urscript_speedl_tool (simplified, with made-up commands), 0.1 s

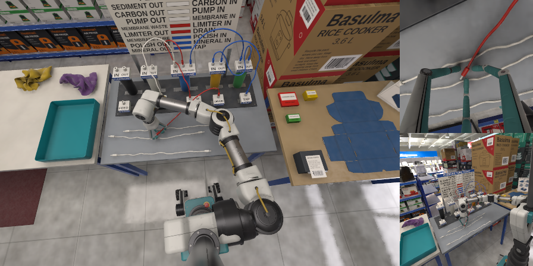R -259 963 368, 0 100 0, 70 0 -72, 32, tips 0 -22 199, 19 11 200, -19 11 199. Base. Camera 1739, 0 93 36, 100 0 0

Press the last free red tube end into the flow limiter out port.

speedl(in_tool([0.001, 0.002, 0.006, 0.00, 0.00, 0.00]), a=5)
rq_move(208)
set_thumb([0.000, 0.000, 0.000])
set_index([0.000, 0.000, 0.000])
set_middle([0.000, 0.000, 0.000])
set_base([0.000, 0.000, 0.00])
